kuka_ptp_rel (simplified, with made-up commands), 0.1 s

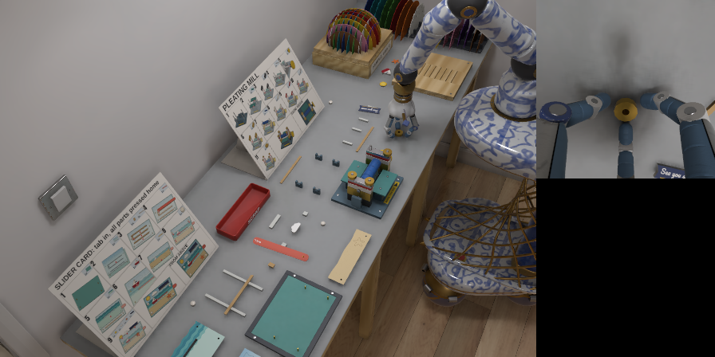R joints -44 40 -24 127 43 22 -17, 387 136 18, -1 -1 -100, 100 1 -1, 40, tips 0 -28 147, 24 14 147, -24 14 146. Torso joints 581. Base. Camera -49 1470 1290, 42 -54 -73, -84 -53 -9

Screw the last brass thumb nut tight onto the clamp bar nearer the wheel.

GRIP(40.0)
